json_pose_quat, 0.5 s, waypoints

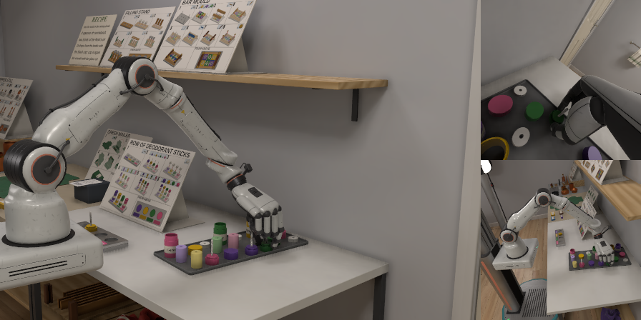R 744 -34 33, 11 0 -99, 30 -95 4, 19, tips 21 37 176, 22 93 178, 9 61 101, -14 57 91, -30 56 81. Base. Camera -337 -1416 626, 57 80 -19, 82 -58 1
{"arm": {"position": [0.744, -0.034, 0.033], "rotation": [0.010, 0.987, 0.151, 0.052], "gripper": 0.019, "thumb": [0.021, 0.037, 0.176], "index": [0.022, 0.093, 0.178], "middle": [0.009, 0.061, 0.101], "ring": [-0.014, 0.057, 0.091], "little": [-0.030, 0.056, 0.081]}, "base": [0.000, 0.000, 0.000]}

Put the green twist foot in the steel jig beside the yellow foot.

{"arm": {"position": [0.720, -0.011, 0.093], "rotation": [0.011, 0.986, 0.155, 0.053], "gripper": 0.003, "thumb": [0.022, 0.050, 0.174], "index": [0.023, 0.082, 0.176], "middle": [0.009, 0.061, 0.093], "ring": [-0.014, 0.058, 0.083], "little": [-0.030, 0.058, 0.075]}}
